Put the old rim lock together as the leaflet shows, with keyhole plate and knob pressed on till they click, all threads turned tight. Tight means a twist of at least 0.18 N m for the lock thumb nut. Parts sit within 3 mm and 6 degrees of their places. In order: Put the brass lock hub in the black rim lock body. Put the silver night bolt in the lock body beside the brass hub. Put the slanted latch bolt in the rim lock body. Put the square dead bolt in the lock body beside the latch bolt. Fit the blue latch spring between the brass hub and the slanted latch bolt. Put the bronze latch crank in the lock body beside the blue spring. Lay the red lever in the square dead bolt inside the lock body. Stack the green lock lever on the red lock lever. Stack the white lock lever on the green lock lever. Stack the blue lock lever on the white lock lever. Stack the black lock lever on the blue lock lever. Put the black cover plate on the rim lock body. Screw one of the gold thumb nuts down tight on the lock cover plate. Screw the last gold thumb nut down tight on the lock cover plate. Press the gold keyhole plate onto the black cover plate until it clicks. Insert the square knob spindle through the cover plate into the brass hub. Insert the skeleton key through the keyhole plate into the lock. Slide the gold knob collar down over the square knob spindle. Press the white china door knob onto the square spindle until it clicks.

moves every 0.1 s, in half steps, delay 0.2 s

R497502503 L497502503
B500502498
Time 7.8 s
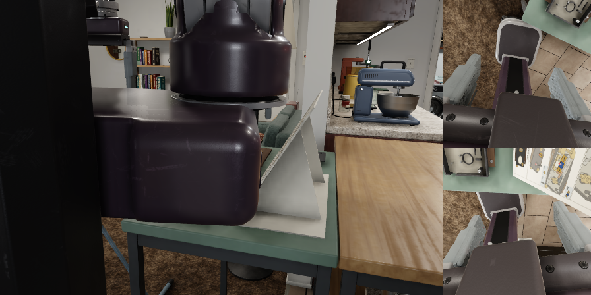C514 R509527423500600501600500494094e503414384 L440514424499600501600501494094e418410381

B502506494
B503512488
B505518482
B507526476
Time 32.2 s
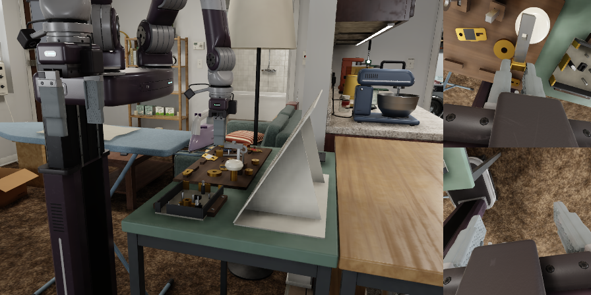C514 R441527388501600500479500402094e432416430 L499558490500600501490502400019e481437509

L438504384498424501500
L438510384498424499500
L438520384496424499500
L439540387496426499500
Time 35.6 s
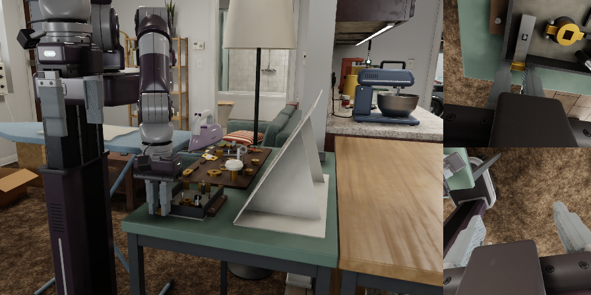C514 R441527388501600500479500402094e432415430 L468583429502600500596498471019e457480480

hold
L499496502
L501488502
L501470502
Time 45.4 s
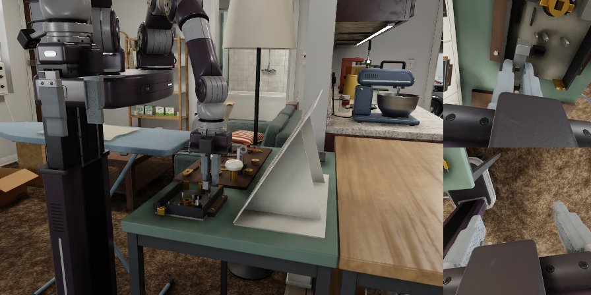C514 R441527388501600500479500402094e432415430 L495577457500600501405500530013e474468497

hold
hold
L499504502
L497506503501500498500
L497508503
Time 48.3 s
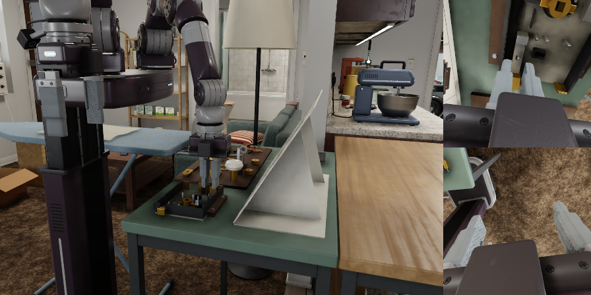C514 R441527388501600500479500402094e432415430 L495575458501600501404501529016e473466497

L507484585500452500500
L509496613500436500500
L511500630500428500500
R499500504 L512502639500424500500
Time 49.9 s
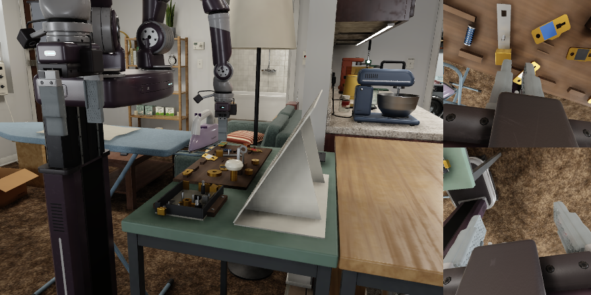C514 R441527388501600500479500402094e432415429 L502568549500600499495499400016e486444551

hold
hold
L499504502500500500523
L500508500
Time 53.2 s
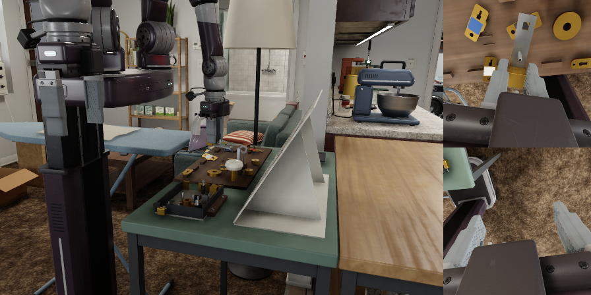C514 R441527388501600500479500402094e432415429 L495564519501600502436502424025e477442535

L466502372498582501500
L468508372498580501500
L467518374497580503500
L470532387497572503500
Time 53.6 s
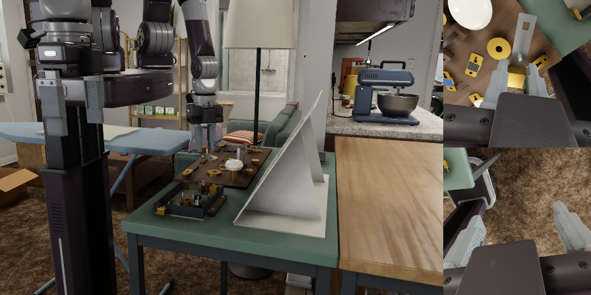C514 R441527388501600500479500402094e432415429 L489564492501600502404501473025e471445519

L475546405496560501500
L482546432496544501500
L489534459498528499500
L493520479498514499500
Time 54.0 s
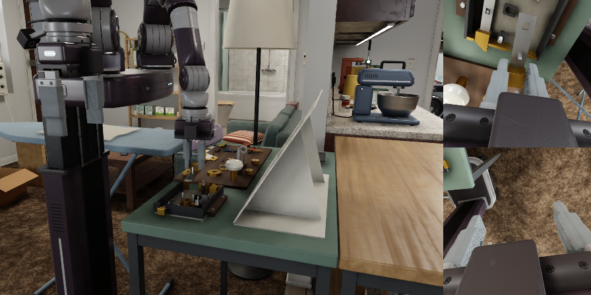C514 R441527388501600500479500402094e432415429 L483571469500600502402500521025e467455505

L496508493498506499500
hold
hold
hold
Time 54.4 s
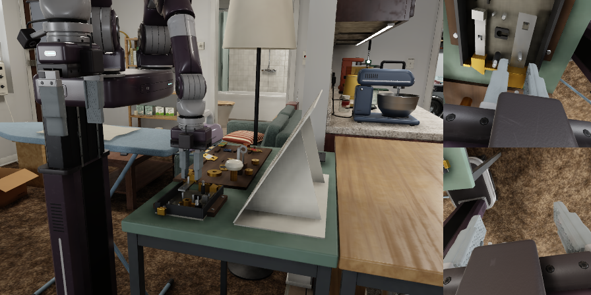C514 R441527388501600500479500402094e432415429 L482575465500600501405500530025e466461501

L499504502
L498506499
L498508499498500499500
L499510502
L499512504
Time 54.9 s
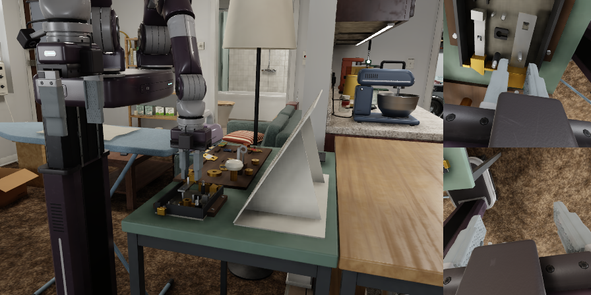C514 R441527388501600500479500402094e432415429 L482575465500600501405500530025e466461501

L499510502
L499514502
L499502502500500500500
hold
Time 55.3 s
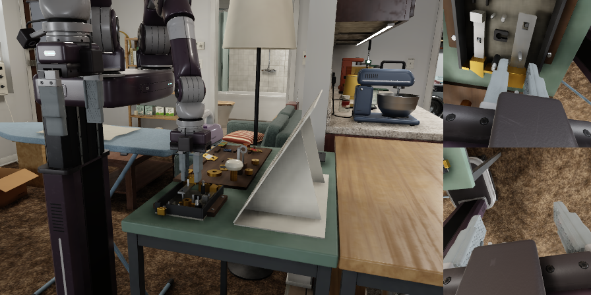C514 R441527388501600500479500402094e432415429 L482576465501600501404501530025e466462500

L499500502499500502500
L499500502
hold
hold
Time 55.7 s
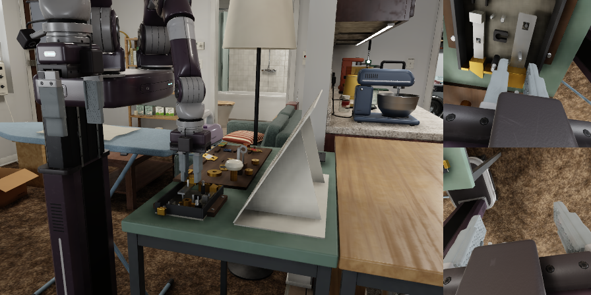C514 R441527388501600500479500402094e432415429 L482577465501600501405500530025e466462501

hold
hold
L499502504
hold
L497502503
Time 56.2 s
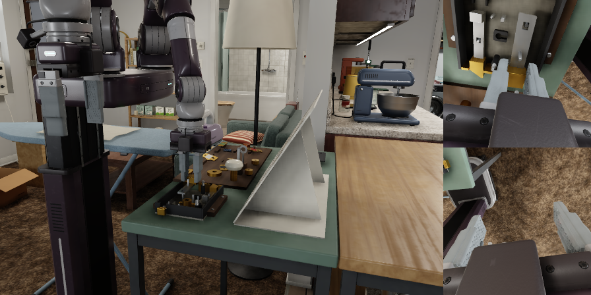C514 R441527388501600500479500402094e432415429 L482576465501600500404500530025e466462500

L498502501
L500502500
L502500501
hold
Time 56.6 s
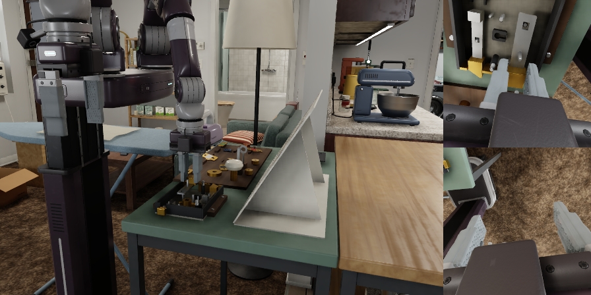C514 R441527388501600500479500402094e432415429 L482577465501600501405500530025e466462500

L501502502
L499502502
L499504502
L499506502498500499500
L499510502
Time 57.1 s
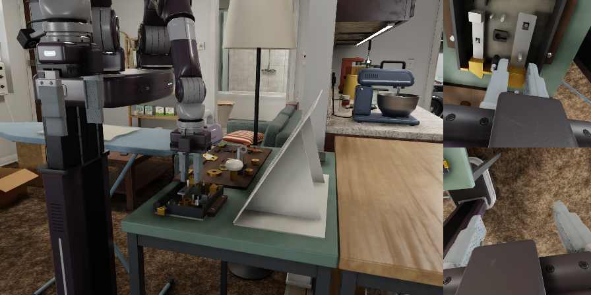C514 R441527388501600500479500402094e432415429 L482577465501600500405500530025e466463500

L499510502
L499510502
L499510502
L499510502
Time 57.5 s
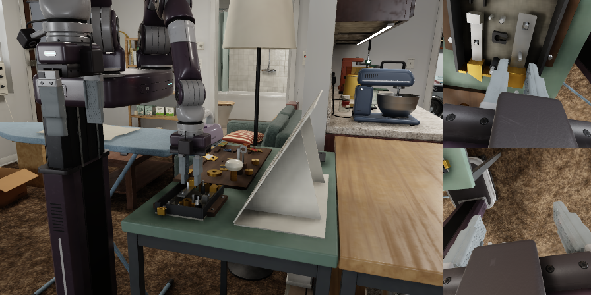C514 R441527388501600500479500402094e432415429 L482579465501600500405501530025e467464500

L499510502
L499510502
L499510502
L499508502
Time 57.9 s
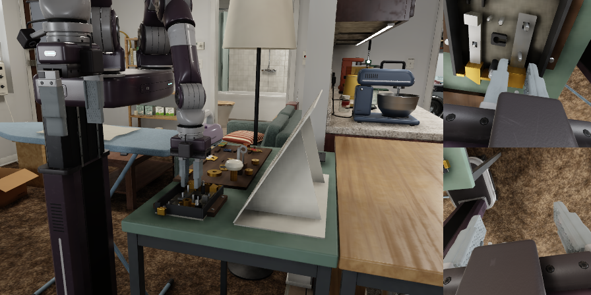C514 R441527388501600500479500402094e432415429 L482581465501600500405501530025e467465500

hold
hold
L499500502500500500510
L499502502500500500506
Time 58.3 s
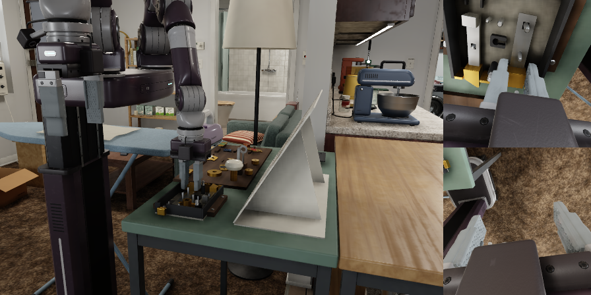C514 R441527388501600500479500402094e432415429 L482582465501600500405501530025e467467499

hold
L501496502
L501488502
L499470502
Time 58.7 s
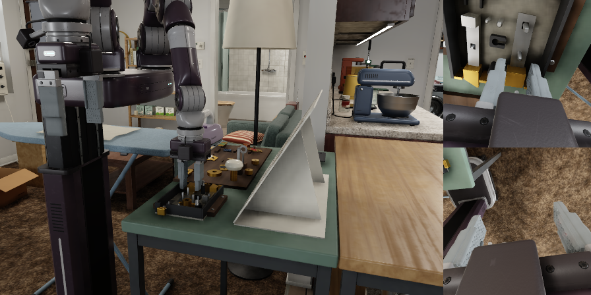C514 R441527388501600500479500402094e432415429 L482582465501600500405501530031e467467499

L499452502
L500448506500498500500
L502458515500494500500
L507474533502486501500
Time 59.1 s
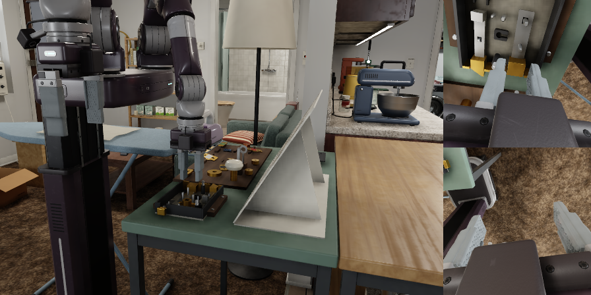C514 R441527388501600500479500402094e432415429 L482574465501600499405501530031e466461501

L513490558502476501500
L521500585500464500500
L527502608500452500500
L531502623500446500500
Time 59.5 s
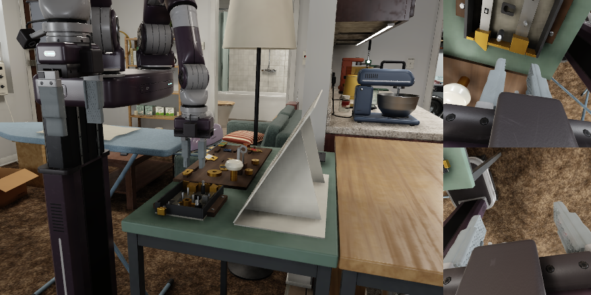C514 R441527388501600500479500402094e432415429 L484569474501600500401501517031e467454506

L531502630502444501500
L531502630502442501500
L531504630502442501500
L533504632502442499500
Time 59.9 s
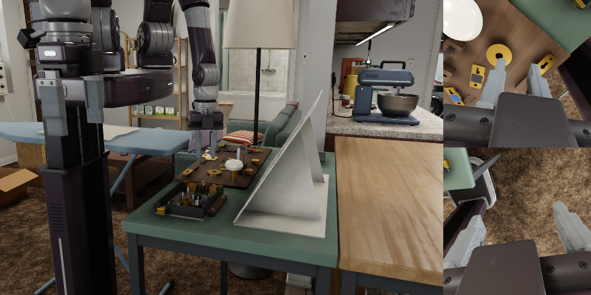C514 R441527388501600500479500402094e432415429 L491569500500600499403500478031e473448518

L533502632502442499500e531488580
L533502630502444499500e530490584
L533502632502442501500e527494587
L531502630502442501500e525496588
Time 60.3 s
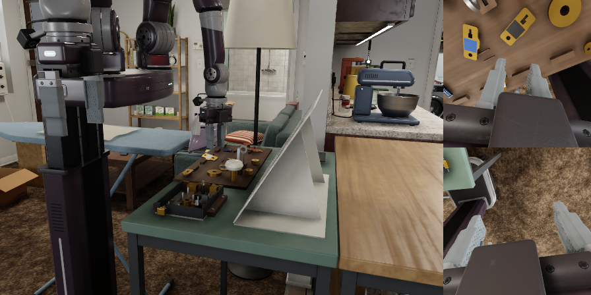C514 R441527388501600500479500402094e432415429 L497569527500600499421499439031e481445534

L532504628502444499500e521498587
L529510617504450499500e519502578
Re498500506 L524518598504458499500e517512565
L517522571504470501500
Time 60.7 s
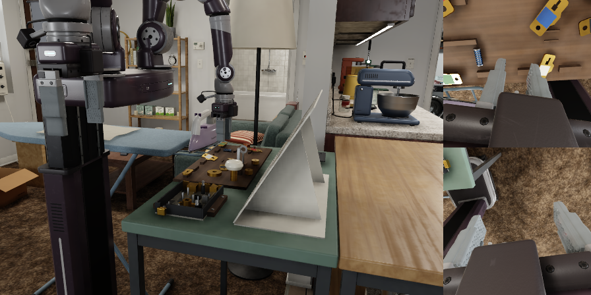C514 R441527388501600500479500402094e432415429 L504569553500600498451499413031e486445553

L510522545502482501500
L506518523502492499500
L502510509
hold
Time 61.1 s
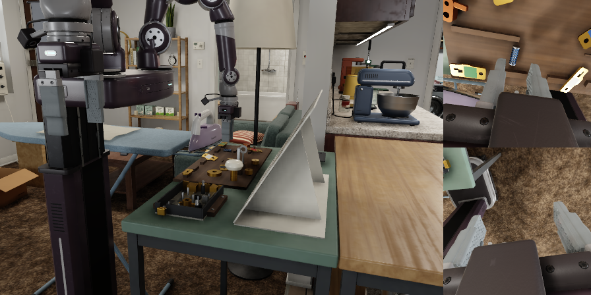C514 R441527389501600500479500402094e432415429 L507573566499600499469499405031e490449564

hold
L499502502500500500494
L501506502500506500500
L501512502500512500500
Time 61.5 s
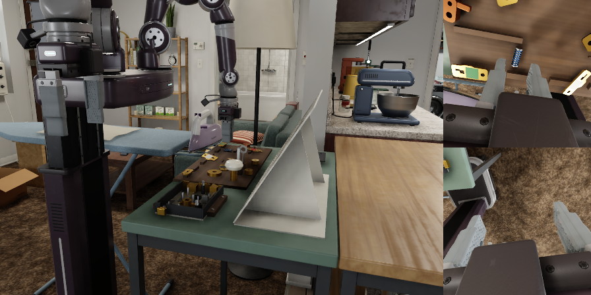C514 R441527388501600500479500402094e432415429 L507574567500600500470500405029e490450564

L499522502500510500500
L499532502
L499536502
L500534500
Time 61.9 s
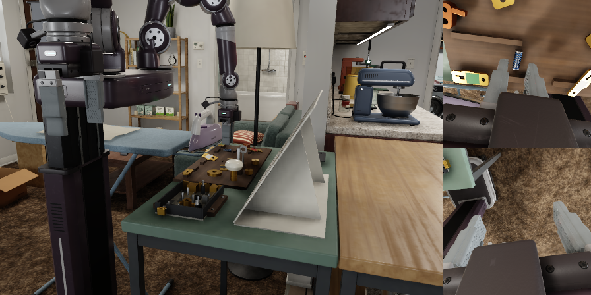C514 R441527388501600500479500402094e432415429 L507577567500600500464500407025e491452564

L500524500
L499516502
hold
hold
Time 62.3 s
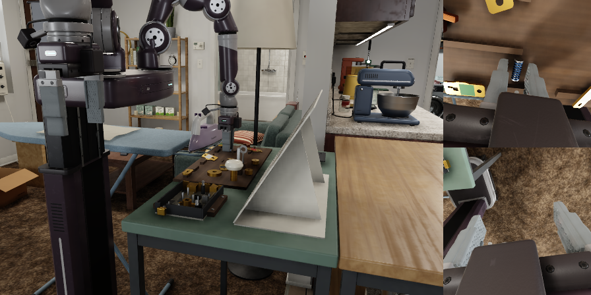C514 R441527388501600500479500402094e432415429 L507583567500600500464500407025e494458564

hold
L500502500500500500475
hold
hold
hold
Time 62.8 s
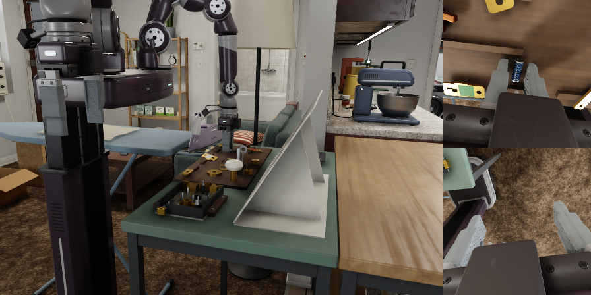C514 R441527388501600500479500402094e432415429 L507583567500600500464500407020e495458565

L499498502
L499488502
L499470498500502500500
L496448486500506500500
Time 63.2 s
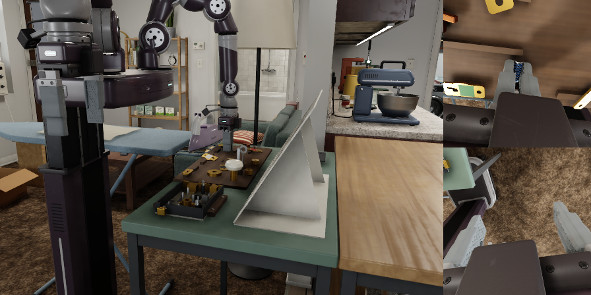C514 R441527388501600500479500402094e432415429 L507582567500600500464500407010e494458564

L493438465500512500500
L489444438500522500500
L486462411499532502500
L483482387498540501500
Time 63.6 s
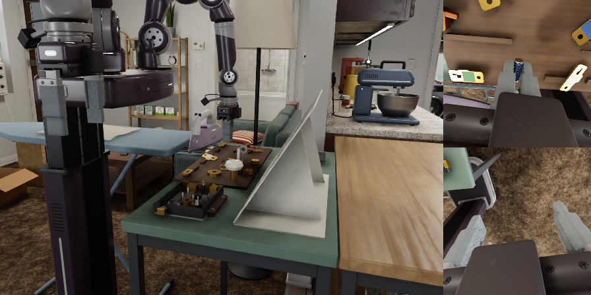C514 R441527389501600500479500402094e432415429 L506571562500600501458501409010e490449561

L481496372498546501500
L480502365498548501500
L479502363496548501500
Re499498502 L477502364495548503500e468508424
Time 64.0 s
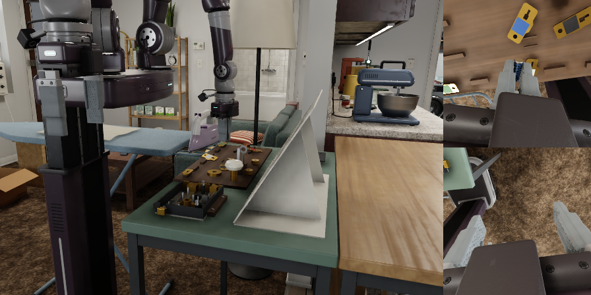C514 R441527388501600500479500402094e432415429 L503567537501600502433502426010e485444545

L477502364497548503500
L477502362498548501500
L479502363496548501500
L479502363495550503500
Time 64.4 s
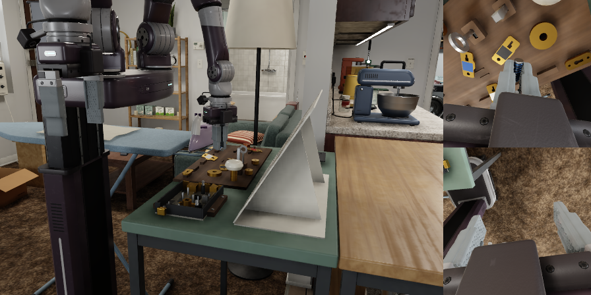C514 R441527388501600500479500402094e432415429 L499567508500600502412501453010e480446527

L479504363497550503500
L479504363498548501500
L478508365498548501500
L478516367498548501500
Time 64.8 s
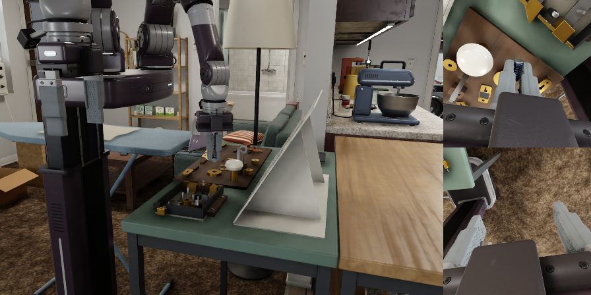C514 R441527388501600500479500402094e432415429 L496567479500600502401500486010e475452512

L479530377496544501500
L482546395496536499500
L487550423496528499500
L492538454496518499500
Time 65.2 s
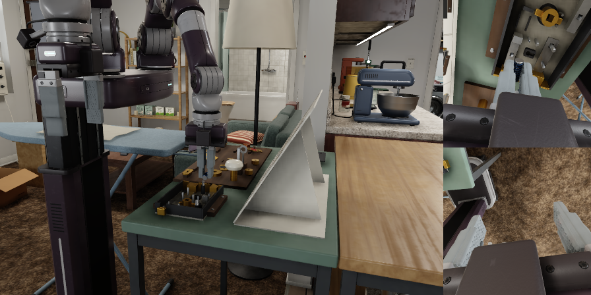C514 R441527388501600500479500402094e432415429 L492571452500600502402499519010e471464498

L496522478
L498510493498502501500
hold
hold
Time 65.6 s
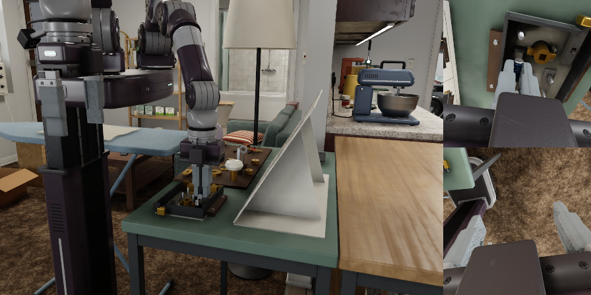C514 R441527388501600500479500402094e432415430 L491578443500600501404500529010e470476491

hold
L499506502
L499510502
L499512502
L499512502
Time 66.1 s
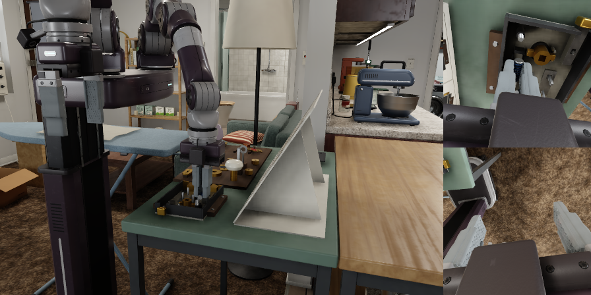C514 R441527388501600500479500402094e432415429 L491578443500600500404499529010e470476491

L499512502501500498500
L499512504
L499512504
L499510502
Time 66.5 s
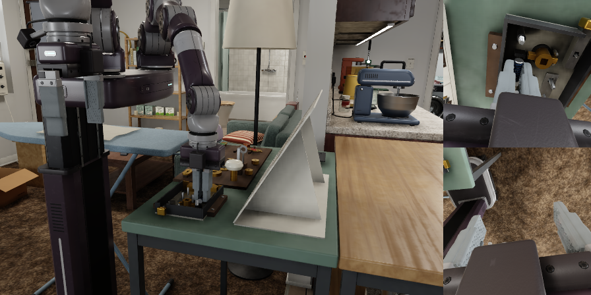C514 R441527388501600500479500402094e432415429 L491581443500600501404500529010e470478491

L499510502
L499510502
L499508502
L499506502
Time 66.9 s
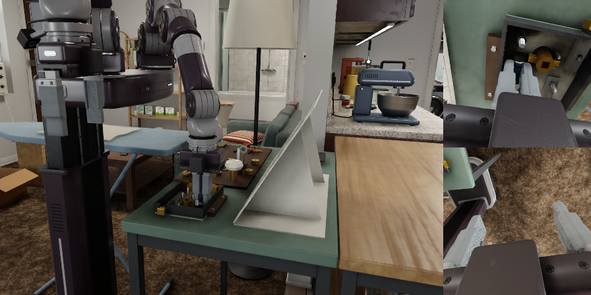C514 R441527388501600500479500402094e432415429 L491583443500600501404500529010e470480491

L499504502
hold
hold
L499504502500500500510
L499504502500500500506
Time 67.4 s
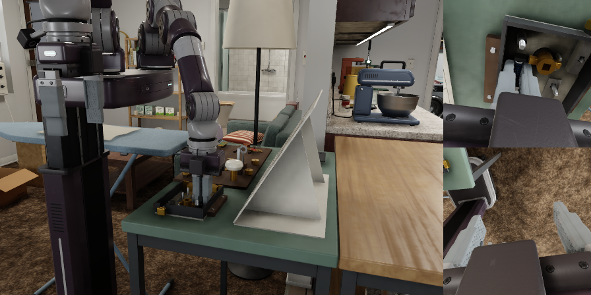C514 R441527388501600500479500402094e432415429 L491584443500600501404500529010e470481491

hold
hold
L499498502
L499488502
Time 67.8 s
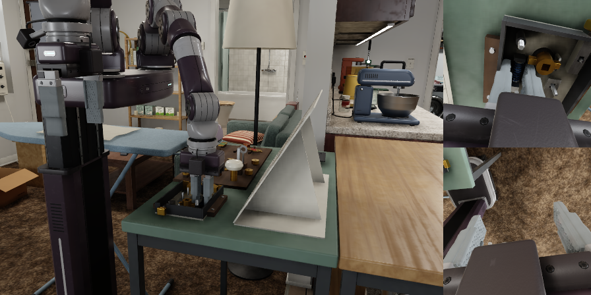C514 R441527388501600500479500402094e432415429 L491584443500600501404500530018e470481491

L501468502500498500500
L501438504
L498430520500496500500
L501440540500490500500
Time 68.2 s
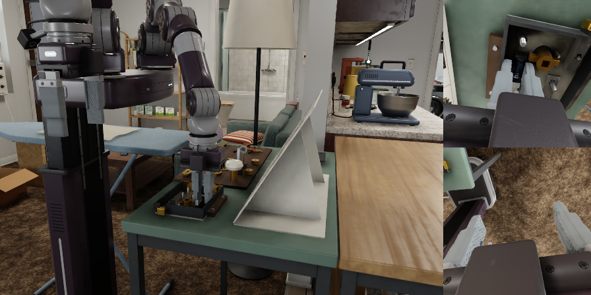C514 R441527388501600500479500402094e432415430 L491580443500600501404500529016e470479491

L506460566502482501500
L510480595502476501500
L514492618502470501500
L515498635502464501500
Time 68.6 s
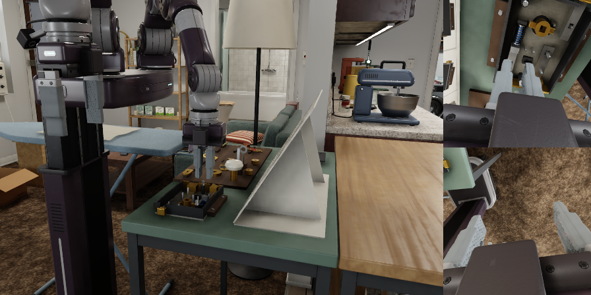C514 R441527388501600500479500402094e432415429 L492568453500600500402500520016e470464496

Re500498500 L515502642502462501500e515456571
L517504642502464499500
L520502641502464499500
L522502640502462501500
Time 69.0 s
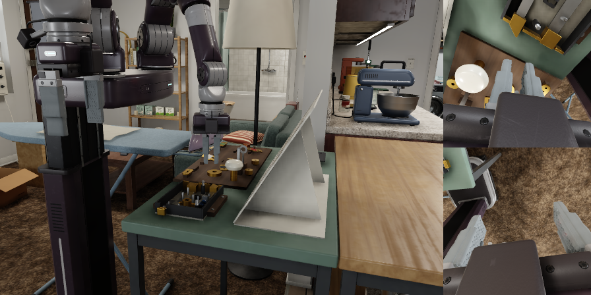C514 R441527388501600500479500402094e432415429 L495568480500600499400500495016e474453510

L527502639502462501500
L529504639502462501500
L531504640502464499500
L531502638502464499500
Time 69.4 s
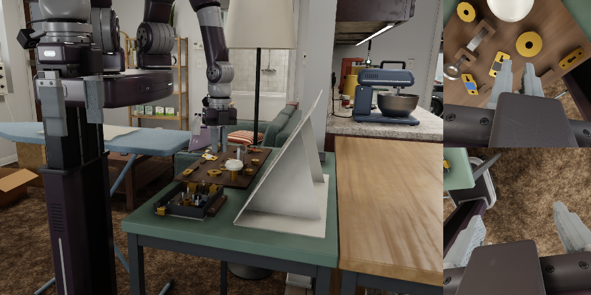C514 R441527388501600500479500402094e432415429 L500567509500600499405500468016e479447525

L536502635502462499500
L538504636504462501500
L540504636504464501500
Re499498502 L542502635502462499500e514502587
